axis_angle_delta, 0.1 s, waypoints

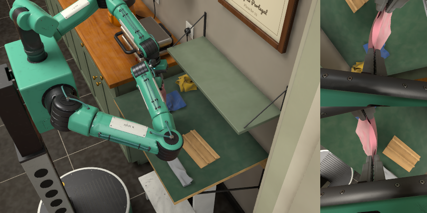R 506 -113 294, 34 11 -93, 76 -62 21, 3. L 563 -45 296, 18 -12 -98, -76 61 -21, 2. Base. Camera 25 -1251 1504, 28 63 -72, 89 -45 -5

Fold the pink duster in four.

right position: 2.0 -0.9 0.0; rotation: -0.29 -0.43 0.85 10.8; gripper: 0.0
left position: 0.7 0.0 0.0; rotation: -0.29 -0.44 0.85 10.9; gripper: 0.0
base: 0.0 0.0 0.0
